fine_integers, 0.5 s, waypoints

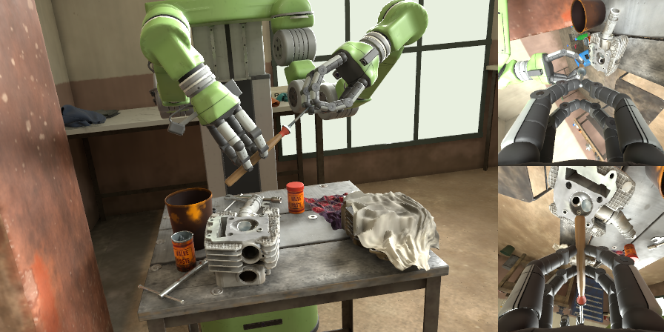R 676 -31 210, 7 49 -87, -95 -23 -20, 7, tips 18 -12 146, 18 11 146, -18 11 145, -18 -12 145. L 650 97 292, 29 -81 -52, 16 57 -80, 0, tips 19 7 146, 18 -8 146, -18 -6 146, -18 4 146. Base. Camera 1329 -97 398, -95 9 -29, 12 99 -9
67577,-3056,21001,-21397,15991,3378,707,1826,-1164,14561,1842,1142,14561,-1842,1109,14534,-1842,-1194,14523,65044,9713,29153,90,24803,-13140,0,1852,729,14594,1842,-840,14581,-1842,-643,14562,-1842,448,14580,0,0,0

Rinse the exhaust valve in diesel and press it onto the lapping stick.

67558,-3116,21080,-21725,16706,2462,0,1798,1343,13067,1942,-2460,12254,-1842,-2384,12255,-1742,2307,12425,65044,9684,29191,89,24798,-13154,0,1852,-166,14197,1842,465,13980,-1842,557,13962,-1842,-752,13980,-2,6,4
